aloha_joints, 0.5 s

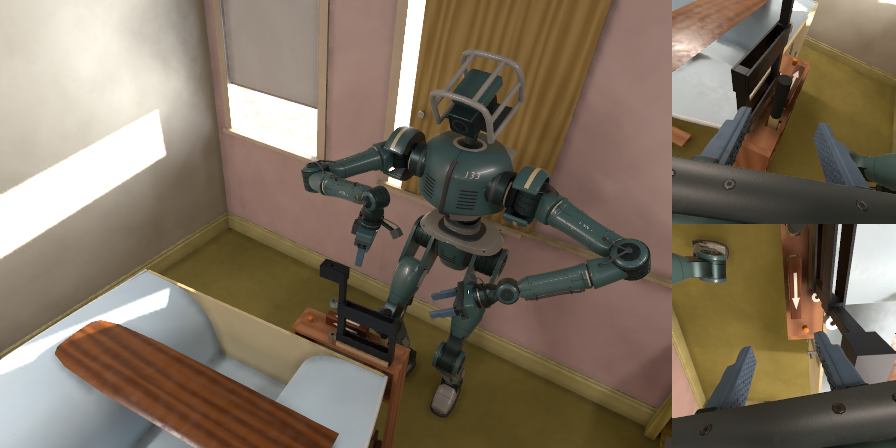R joints 82 30 -73 108 85 -111 147, 416 -114 981, 2 -12 -99, 95 32 -2, 60. L joints 96 69 -133 130 -139 0 -156, 371 122 887, 36 -79 -49, -91 -41 -1, 65. Torso joints 369. Base. Camera 1357 470 1873, -66 -48 -58, -61 79 4
[1.683, 1.210, -2.325, 2.262, -2.418, 0.004, -2.720, 0.59, 1.432, 0.524, -1.268, 1.891, 1.476, -1.939, 2.566, 0.54, 0.369, 0.000, 0.000, 0.000]

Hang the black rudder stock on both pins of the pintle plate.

[1.686, 1.210, -2.326, 2.263, -2.418, 0.005, -2.719, 0.59, 1.536, 0.287, -1.549, 1.542, 1.478, -1.691, 2.645, 0.54, 0.369, 0.000, 0.000, 0.000]
